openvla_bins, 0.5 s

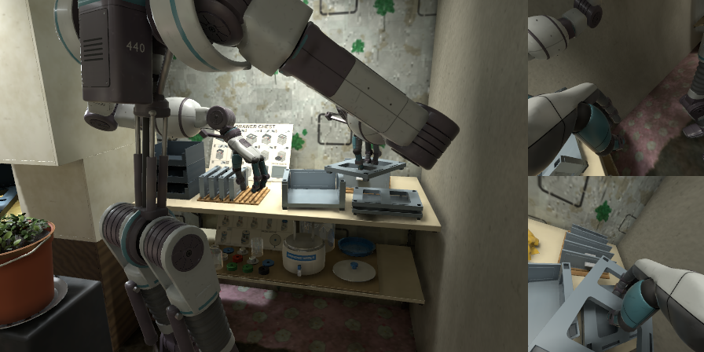R 374 -42 1342, 4 96 26, 76 -20 62, 26, tips 21 36 153, 30 82 154, 6 83 154. L -50 35 1211, 4 96 26, -85 -10 51, 27, tips 21 -34 153, 30 -81 154, 6 -82 154. Base. Camera 1253, -3 -96 -27

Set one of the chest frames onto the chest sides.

93 128 138 125 20 99 24 128 128 128 128 128 128 128 128 128 128 128 128 128 128 128 58 128 128 128 128 128 128 128 128 128 128 128 128
